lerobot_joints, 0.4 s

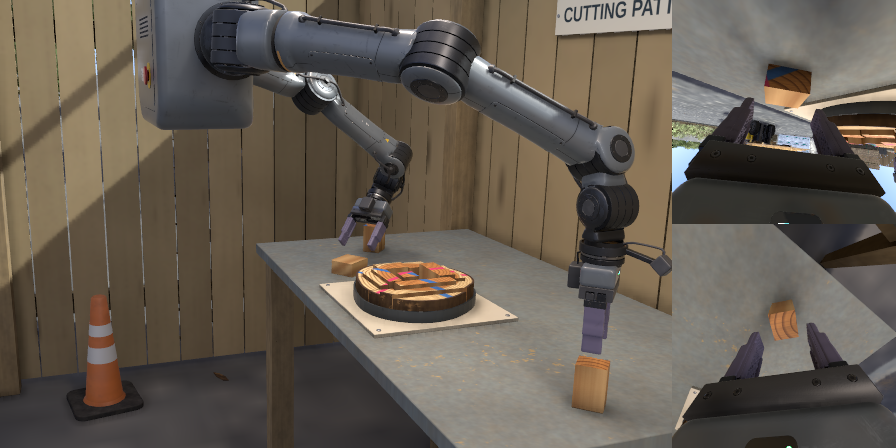R joints 86 54 -122 53 -58 18 -38, 506 -588 115, 0 0 -100, -74 -67 0, 62. L joints 77 14 -144 38 -64 73 -33, 460 252 74, -58 -39 -71, 56 -83 0, 80. Torso joints 569. Base. Camera -254 -1421 520, 36 91 -21, 93 -36 1
{"right_j1.pos": 85.5, "right_j2.pos": 54.3, "right_j3.pos": -122.5, "right_j4.pos": 52.9, "right_j5.pos": -58.4, "right_j6.pos": 18.4, "right_j7.pos": -37.6, "right_grip.pos": 66, "left_j1.pos": 76.6, "left_j2.pos": 14.1, "left_j3.pos": -143.8, "left_j4.pos": 37.9, "left_j5.pos": -63.8, "left_j6.pos": 73.1, "left_j7.pos": -32.6, "left_grip.pos": 85, "t1.pos": 569.3, "forward.pos": 0.0, "left.pos": 0.0, "turn_left.pos": 0.0}

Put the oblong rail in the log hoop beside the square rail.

{"right_j1.pos": 85.6, "right_j2.pos": 54.3, "right_j3.pos": -122.5, "right_j4.pos": 53.0, "right_j5.pos": -58.4, "right_j6.pos": 18.4, "right_j7.pos": -37.6, "right_grip.pos": 66, "left_j1.pos": 74.8, "left_j2.pos": 15.4, "left_j3.pos": -138.9, "left_j4.pos": 39.6, "left_j5.pos": -65.0, "left_j6.pos": 67.8, "left_j7.pos": -32.6, "left_grip.pos": 86, "t1.pos": 569.3, "forward.pos": 0.2, "left.pos": 0.0, "turn_left.pos": 0.0}
